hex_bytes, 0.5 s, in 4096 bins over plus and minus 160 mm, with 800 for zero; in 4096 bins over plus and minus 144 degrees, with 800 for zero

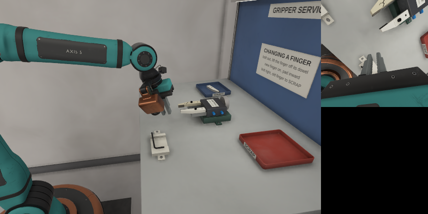R 2 339 594, 31 95 5, 93 -29 -24, 13. Base. Camera 1291, -3 47 88, 100 6 0

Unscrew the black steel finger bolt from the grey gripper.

D10A7A8FA88D78A93DE10800800800
